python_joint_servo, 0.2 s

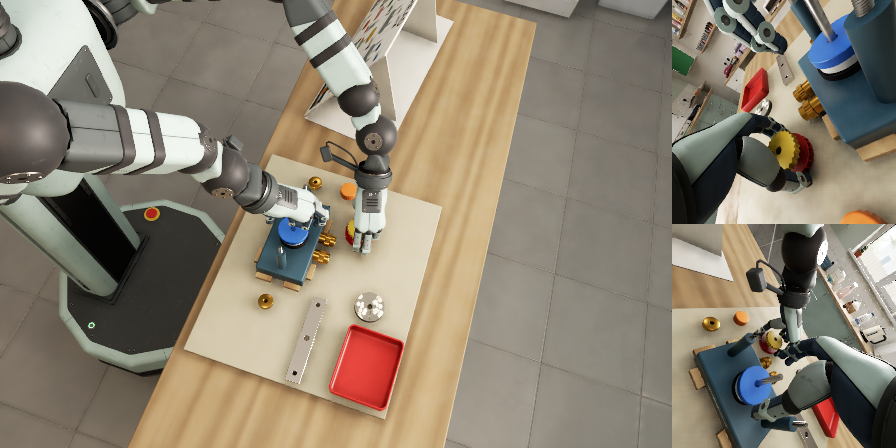R joints 141 -2 39 116 25 8 1, 475 5 113, -1 0 -100, 94 34 -1, 67, tips 12 -3 105, 20 76 106, 6 77 106, -9 35 51. L joints 109 14 31 74 -3 -29 -75, 583 60 22, 0 -1 -100, -31 95 -1, 52, tips 12 -5 104, 20 -70 106, 5 -70 105, -9 -34 55. Torso joints 699. Base. Camera 624 -368 936, -9 42 -90, 95 31 5
right.servo_j([2.467, -0.041, 0.675, 2.024, 0.431, 0.143, 0.014])
right.gripper.move(0.067)
right.move_thumb(0.012, -0.003, 0.105)
right.move_index(0.020, 0.076, 0.106)
right.move_middle(0.006, 0.077, 0.106)
right.move_ring(-0.009, 0.035, 0.051)
left.servo_j([1.905, 0.250, 0.542, 1.293, -0.054, -0.502, -1.312])
left.gripper.move(0.052)
left.move_thumb(0.012, -0.005, 0.104)
left.move_index(0.020, -0.070, 0.106)
left.move_middle(0.005, -0.070, 0.105)
left.move_ring(-0.009, -0.034, 0.055)
torso.move(0.699)
base.move(0.000, 0.000, 0.000)

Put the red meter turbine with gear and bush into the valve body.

right.servo_j([2.561, -0.001, 0.700, 2.018, 0.443, 0.033, 0.009])
right.gripper.move(0.066)
right.move_thumb(0.012, -0.001, 0.105)
right.move_middle(0.005, 0.078, 0.106)
right.move_ring(-0.009, 0.034, 0.054)
left.servo_j([1.902, 0.249, 0.542, 1.290, -0.053, -0.502, -1.312])
left.gripper.move(0.036)
left.move_thumb(0.013, -0.019, 0.103)
left.move_index(0.019, -0.064, 0.105)
left.move_middle(0.005, -0.065, 0.104)
left.move_ring(-0.009, -0.034, 0.053)
